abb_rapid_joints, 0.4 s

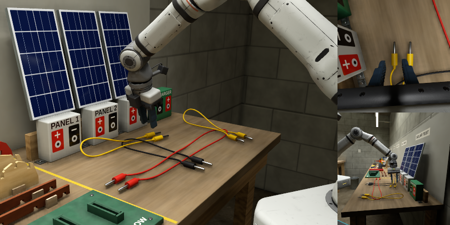R joints -28 44 84 -26 51 112, 658 231 56, 22 -27 -94, -91 -40 -10, 32. Torso joints 430. Camera -331 595 375, 88 -39 -26, -39 -92 3
MoveAbsJ [-28.0,44.1,83.6,-26.3,51.3,112.0], vmax, fine, tool0;
g_MoveTo 32.5;
Set_torso [429.9];

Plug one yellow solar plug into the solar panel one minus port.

MoveAbsJ [-27.6,47.0,84.4,-28.0,47.1,112.1], vmax, fine, tool0;
